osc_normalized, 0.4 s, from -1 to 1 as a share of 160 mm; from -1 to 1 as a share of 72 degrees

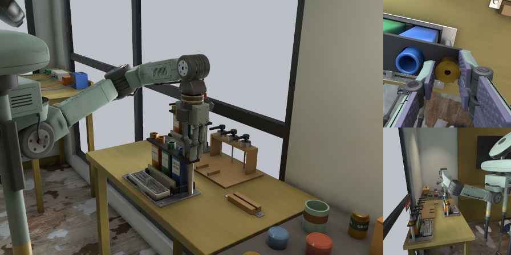R 520 -364 137, 0 0 -100, -6 -100 0, 26. Camera -271 -987 545, 75 59 -32, 62 -78 2

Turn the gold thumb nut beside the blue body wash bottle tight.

[-0.001, -0.002, 0.005, 0.001, -0.001, -0.667, 0.62]
